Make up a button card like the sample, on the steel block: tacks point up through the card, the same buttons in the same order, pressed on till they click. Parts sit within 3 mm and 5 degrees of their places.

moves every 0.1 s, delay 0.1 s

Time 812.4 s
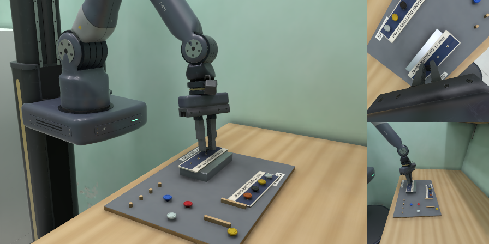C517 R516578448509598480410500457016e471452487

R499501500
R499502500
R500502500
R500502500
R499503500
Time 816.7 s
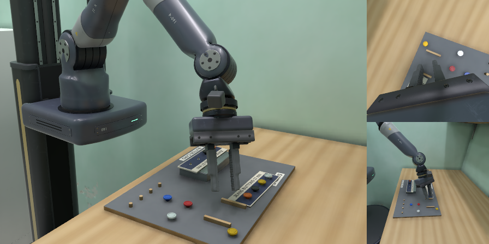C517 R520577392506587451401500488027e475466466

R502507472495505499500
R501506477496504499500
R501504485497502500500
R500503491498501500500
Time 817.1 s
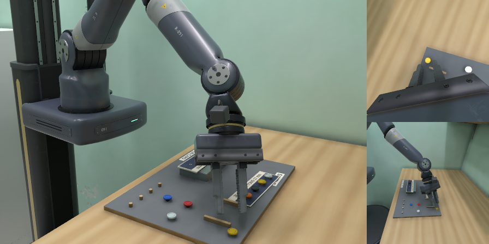C517 R521580380503584445400500495027e478474460

R500501496499501500500
hold
hold
hold
hold
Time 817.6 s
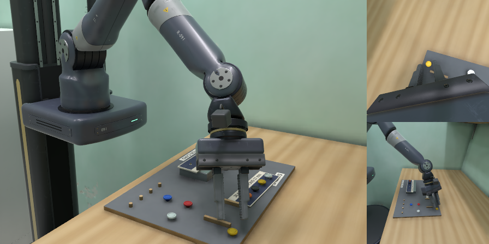C517 R521581378502583444400499496027e478476459

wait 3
R499504497
R499508493
R499508492
R499507494
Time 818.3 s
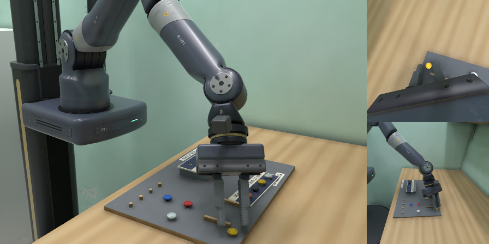C517 R521583376502583444400499496027e479478457

hold
hold
R499499500
R499500500499500500474
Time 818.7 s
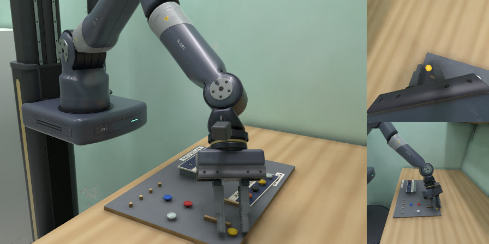C517 R521585375502583444400499495027e479480456

hold
R500499501
hold
hold
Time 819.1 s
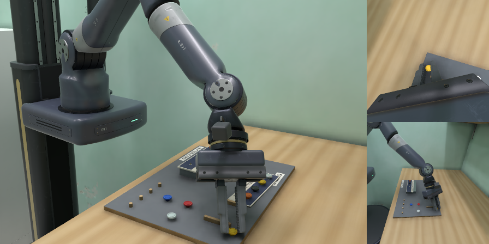C517 R521585375502582443400499495016e479480456

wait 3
R499487500
R499476503500500499500
R496474517
R493480532500499500500
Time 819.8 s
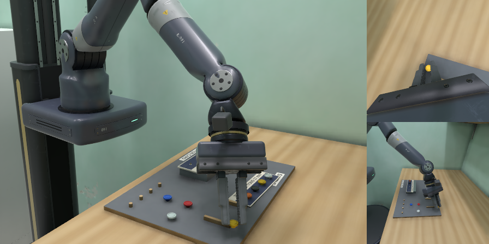C517 R521580375503582443400500495016e478477458

R491488543
R490496550
R490500552
R489500553501499500500
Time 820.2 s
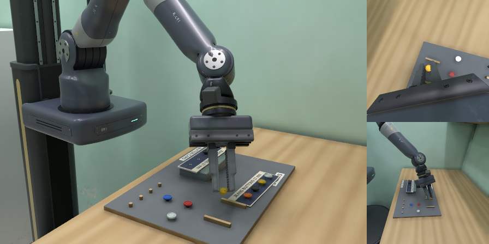C517 R518574393503582443400500494016e475465468

R489500552
R489500552
R490500552
R489500552500499500500
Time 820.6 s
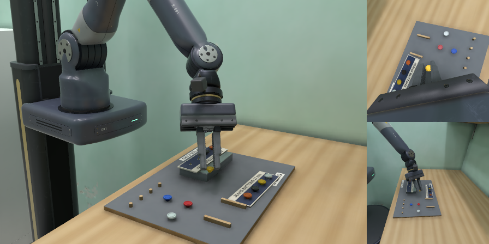C517 R514575416504582443400500493016e474457479

R490500545
R491500540
R493501533
R495501526
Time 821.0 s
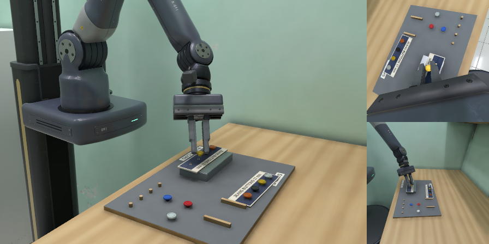C517 R511575436505582443400500492016e473452490

R496503516
R497505509
hold
hold
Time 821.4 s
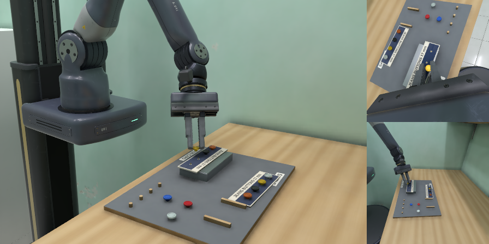C517 R509576444505582443400500492016e474452493

hold
hold
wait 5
R501500493
R503501487
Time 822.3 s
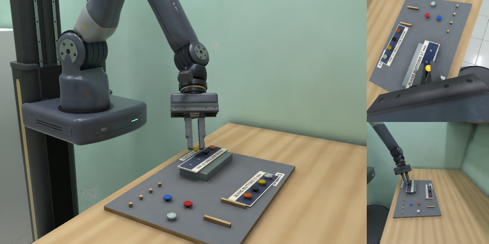C517 R509576444505582443400500492016e474452493

R503502488
R502502493
R501501496
hold
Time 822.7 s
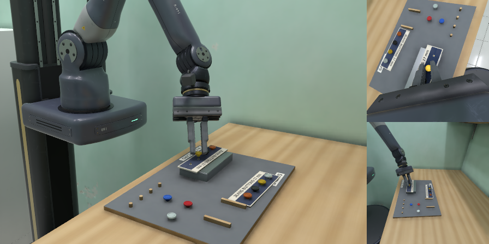C517 R511577440505582443400500492016e475453491

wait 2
R499500501
R499502500
R499503500
R499502500
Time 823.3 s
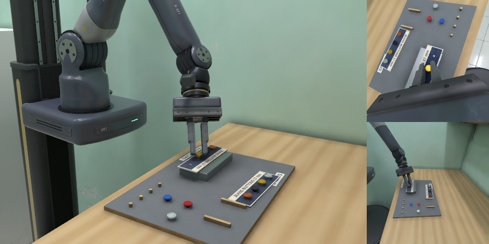C517 R511578440505582443400500492016e475454490

R499502500
R499503500
hold
R499500500
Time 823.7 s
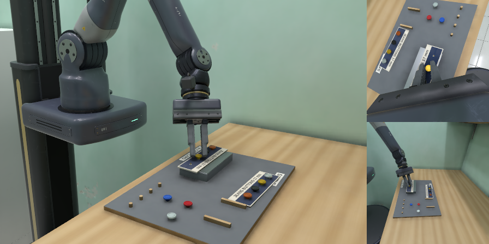C517 R511579439505582443400500492016e476454490

hold
hold
hold
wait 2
R500503500
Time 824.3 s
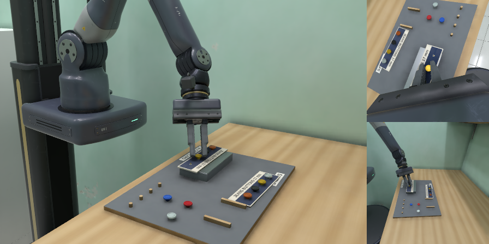C517 R510579440505582443400500492016e476454490

R500506500
R500508500
R499510500501500501500
R499511500
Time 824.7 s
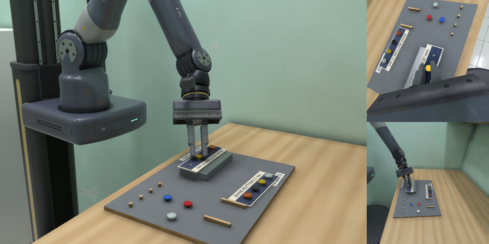C517 R511579440505582443400500492016e477455490

R499510499
hold
hold
R499507499
R499503499
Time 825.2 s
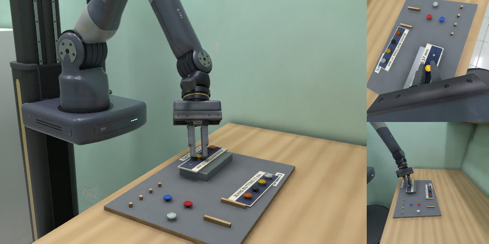C517 R511580440504582442400500492016e478455490

R498501499
R498499499501500500511
hold
hold
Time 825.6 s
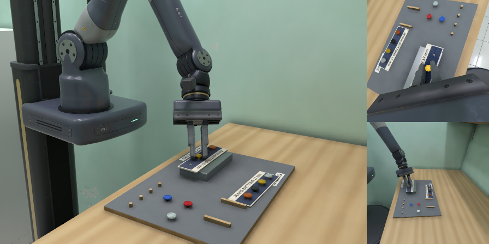C517 R510579440504582443400500492024e477455490

R500499500
hold
hold
hold
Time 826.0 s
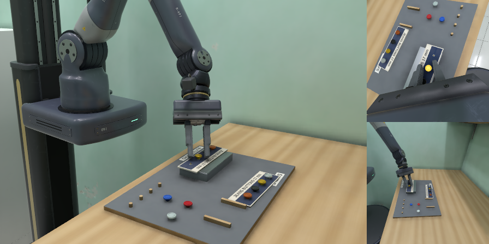C517 R511579440504582444400500492027e477455490

R499496500
R499493500
R499493499
R500495499
R500497499
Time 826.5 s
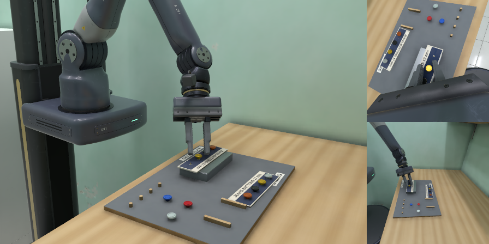C517 R511577439504582444400500492027e475453490

hold
hold
R499499500500500500474
hold
hold
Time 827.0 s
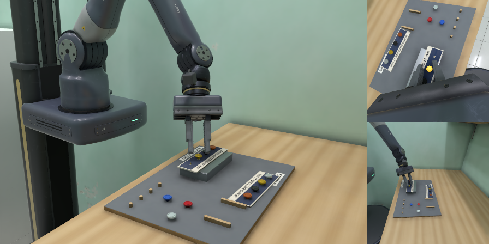C517 R511576439504582444400500492026e475453491

hold
hold
hold
R499501500
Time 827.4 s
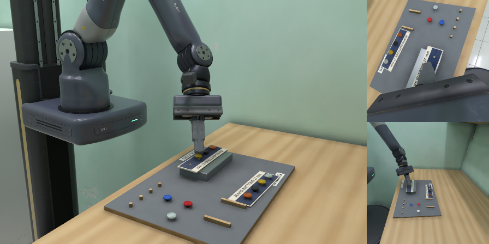C517 R511576439504582444400500492000e475453491

R499503500
R499506500
R499508500
R499511500
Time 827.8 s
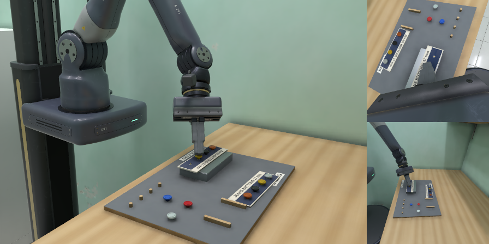C517 R511577439504582443400500492000e476454490

R499514499
R499516499
R499517499
hold
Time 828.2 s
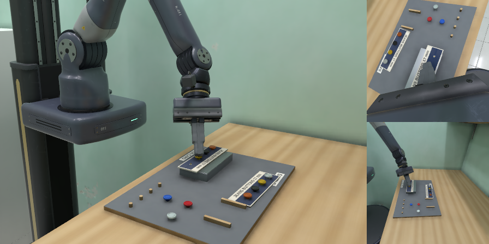C517 R511578439505581442400500492000e476454490

R499518499
R499515499
R499511499
R499506499
